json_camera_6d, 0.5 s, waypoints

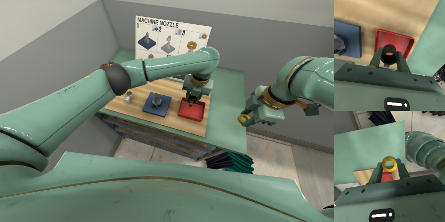R 297 28 420, 0 48 88, -23 85 -47, 38. L 122 -59 537, -2 48 87, 96 26 -13, 38. Base. Camera 546, 0 -49 -87
{"right": {"position": [0.297, 0.028, 0.420], "rotation": [0.973, 0.200, -0.113, -0.230, 0.853, -0.469], "gripper": 0.038}, "left": {"position": [0.122, -0.059, 0.537], "rotation": [0.289, -0.835, 0.469, 0.957, 0.261, -0.125], "gripper": 0.038}, "base": [0.000, 0.000, 0.000]}

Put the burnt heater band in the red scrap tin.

{"right": {"position": [0.297, 0.028, 0.420], "rotation": [0.974, 0.200, -0.107, -0.226, 0.855, -0.466], "gripper": 0.029}, "left": {"position": [0.123, -0.046, 0.560], "rotation": [0.290, -0.839, 0.461, 0.957, 0.259, -0.131], "gripper": 0.029}, "base": [0.000, 0.000, 0.000]}
